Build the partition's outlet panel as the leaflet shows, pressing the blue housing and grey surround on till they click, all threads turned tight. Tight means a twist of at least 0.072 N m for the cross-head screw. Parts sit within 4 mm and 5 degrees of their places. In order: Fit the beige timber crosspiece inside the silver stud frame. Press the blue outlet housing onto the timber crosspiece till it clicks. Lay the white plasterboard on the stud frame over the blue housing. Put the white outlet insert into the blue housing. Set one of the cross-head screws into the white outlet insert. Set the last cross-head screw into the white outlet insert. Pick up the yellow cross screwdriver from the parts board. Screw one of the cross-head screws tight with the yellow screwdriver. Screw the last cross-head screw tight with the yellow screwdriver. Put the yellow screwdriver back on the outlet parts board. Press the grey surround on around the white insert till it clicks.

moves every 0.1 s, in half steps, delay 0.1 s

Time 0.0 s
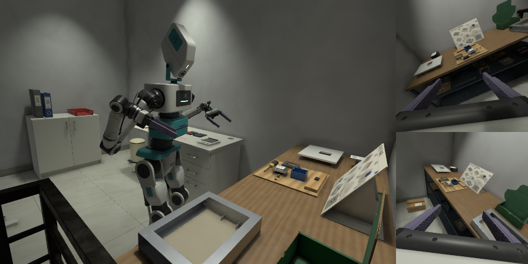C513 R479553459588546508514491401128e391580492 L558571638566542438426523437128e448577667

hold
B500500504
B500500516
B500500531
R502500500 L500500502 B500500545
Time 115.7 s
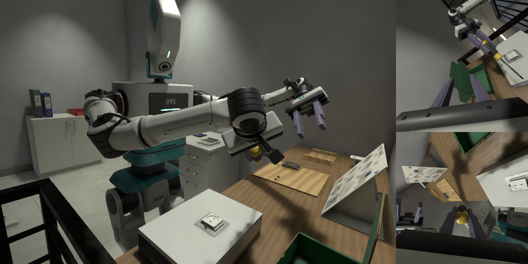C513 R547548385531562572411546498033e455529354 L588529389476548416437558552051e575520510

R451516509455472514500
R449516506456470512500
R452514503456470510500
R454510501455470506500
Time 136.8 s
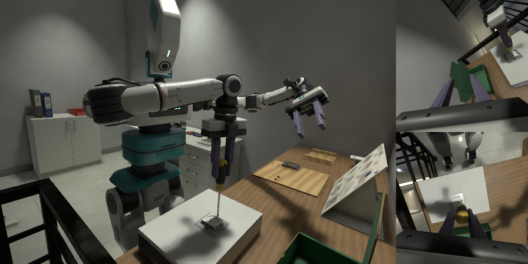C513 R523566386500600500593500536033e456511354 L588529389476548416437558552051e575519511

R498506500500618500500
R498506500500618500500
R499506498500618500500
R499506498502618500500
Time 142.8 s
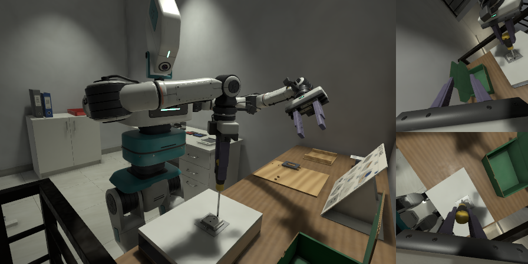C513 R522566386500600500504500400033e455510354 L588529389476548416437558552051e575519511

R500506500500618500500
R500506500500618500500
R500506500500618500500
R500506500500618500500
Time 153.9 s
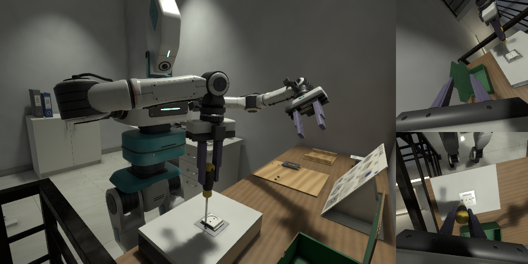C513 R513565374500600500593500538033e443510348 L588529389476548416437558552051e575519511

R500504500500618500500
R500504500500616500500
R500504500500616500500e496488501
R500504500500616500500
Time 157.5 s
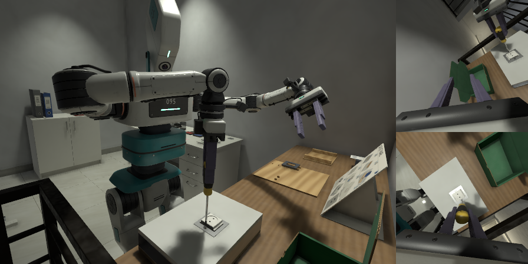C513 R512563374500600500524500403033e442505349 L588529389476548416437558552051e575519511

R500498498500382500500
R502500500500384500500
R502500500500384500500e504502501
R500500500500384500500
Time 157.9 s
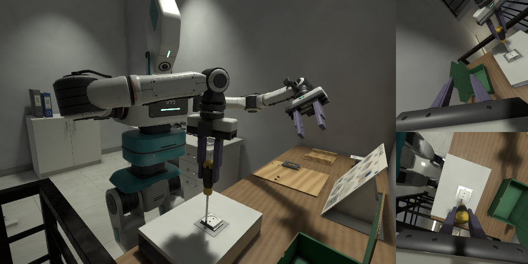C513 R513563374500600500591500458033e443508349 L588529389476548416437558552051e575519511

R500500502500384500500
R500500502500384500500
R502498500498384500500
R502498500498384500500
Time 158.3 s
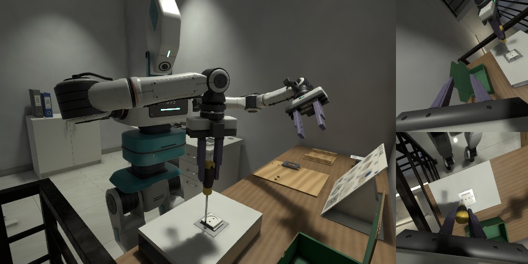C513 R513563374500600501589500545033e443510349 L588529389476548416437558552051e575519511

R500502502500392500500
R500512500500434500500
R498522500500486500500
R498516500500546500500
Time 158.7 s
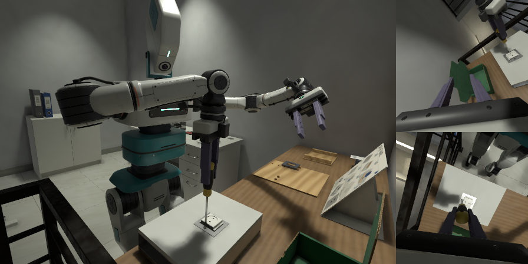C513 R513565374500600500547500589033e444512348 L588529389476548416437558552051e575519511

R500508500500594500500e496494499
R500508498502614500500e496492499
R500506498502616500500e496494499
R500506500500618500500
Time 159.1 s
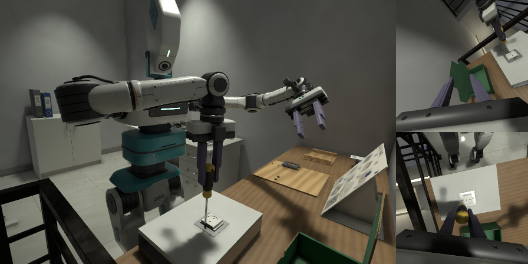C513 R513566374500600500592500539033e443511348 L588529389476548416437558552051e575519511

R500506500500618500500
R500506500500618500500
R500506500500618500500
R500506500500618498500e496488501
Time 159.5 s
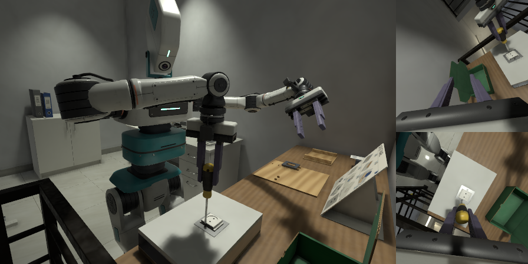C513 R512566374500600500588500452033e443510348 L588529389476548416437558552051e575519511

R500506500500618498500
R500506500500618498500
R500506500500618500500
R500506500500618500500
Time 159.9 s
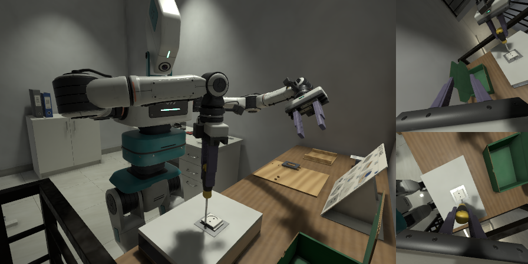C513 R512566374500600500518500402033e442507349 L588529389476548416437558552051e575519511

R500506500500618500500
R500506500500618500500
R502506500500618500500e498486501
R502506500500618500500
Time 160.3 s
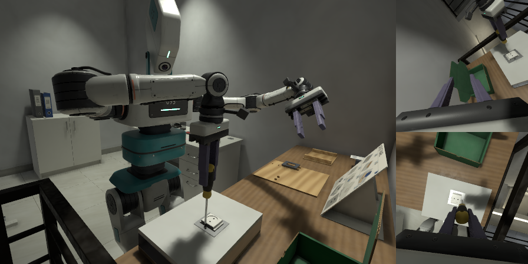C513 R512566374500600501434501424033e442506349 L588529389476548416437558552051e575519511

R502506500498618500500
R502506500498618500500
R500506498500618500500
R500506498500618500500
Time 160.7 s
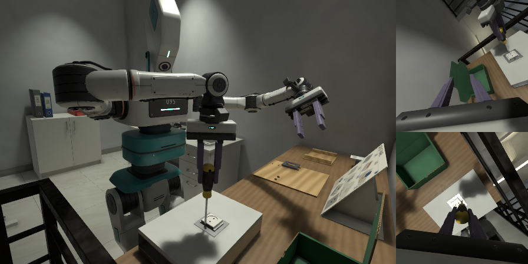C513 R512566375500600500400500504033e442503349 L588529389476548416437558552051e575519511

R500506498500610500500
R500506498500568500500e503486505
R500506498500524502500
hold
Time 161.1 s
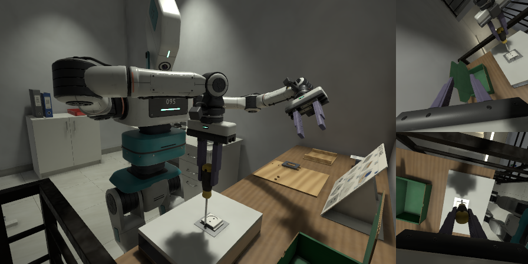C513 R512566374501600501422500562033e441501350 L588529389476548416437558552051e575519511

hold
R500494500
R500486500500494500500
R500486500500452500500
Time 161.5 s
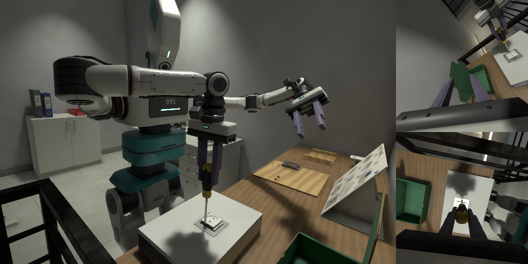C513 R513565374500600500422500562033e441500350 L588529389476548416437558552051e575519511

R498494500498406500500
R498498500498388500500
R500500500500384500500
R500500498500384500500
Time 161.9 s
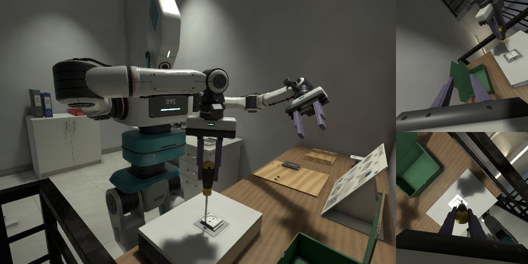C513 R512564374500600500400500497033e441501350 L588529389476548416437558552051e575519511

R500500498500384500500
R500500500500384500500
R500500500500384500500
R500500500500384500500
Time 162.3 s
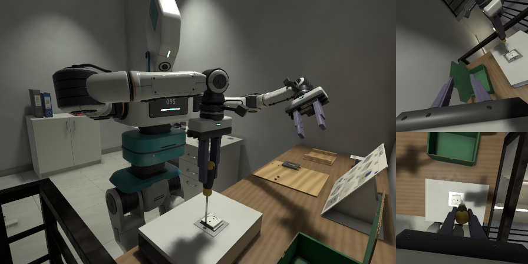C513 R512564374500600500439500420033e442505349 L588529389476548416437558552051e575519511

R500500500500384500500e500502500
R500500500500384500500
R500498498500384500500
R500498498502384500500
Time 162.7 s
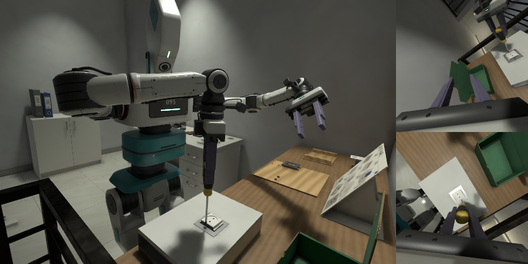C513 R512564374500600500524500403033e442506349 L588529389476548416437558552051e575519511

R500500500500384500500
R502500500500382500500
R500500500500382500500
R500500500500384500500
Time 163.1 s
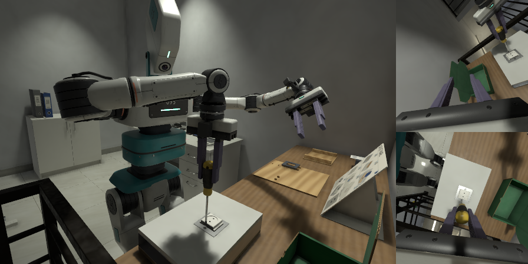C513 R513564374500600500591500459033e443509349 L588529389476548416437558552051e575519511

R502500500500384500500
R501500502500384500500e504500501
R500500502500384500500
R500500500498384500500
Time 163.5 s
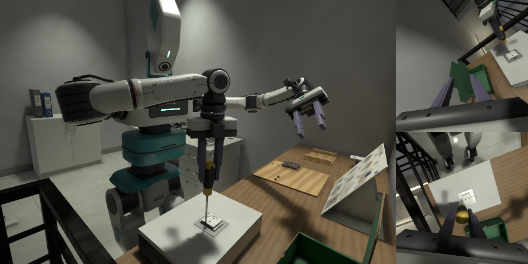C513 R513564374500600501589500545033e443511349 L588529389476548416437558552051e575519511

R500502500498392500500
R500510500500434500500
R500518500500486500500
R500514500500546500500
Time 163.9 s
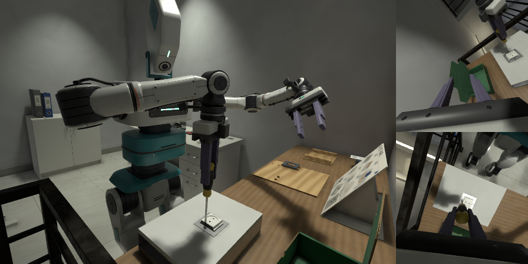C513 R513565374500600500547500588033e444512348 L588529389476548416437558552051e575519511

R500508500500594500500
R500508498502614500500
R500506498502618500500
R500506500500618498500e494494499
